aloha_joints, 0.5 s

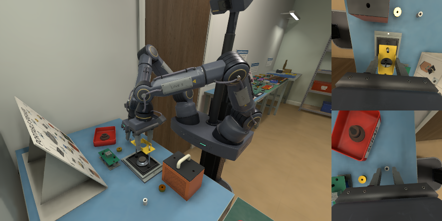R joints 3 41 20 99 -56 68 -41, 474 -205 39, 0 -32 -95, -100 1 0, 31. L joints -23 51 10 69 -27 73 -50, 530 -21 116, 0 0 -100, 100 -1 0, 46. Torso joints 447. Base. Camera 859 395 499, -67 -63 -40, -70 71 6
[-0.406, 0.896, 0.180, 1.202, -0.464, 1.267, -0.864, 0.42, 0.049, 0.717, 0.344, 1.733, -0.984, 1.183, -0.713, 0.28, 0.447, 0.000, 0.000, 0.000]

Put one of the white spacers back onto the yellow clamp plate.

[-0.381, 0.965, 0.159, 1.269, -0.489, 1.129, -0.842, 0.38, 0.055, 0.750, 0.325, 1.744, -1.011, 1.145, -0.689, 0.10, 0.447, 0.000, 0.000, 0.000]
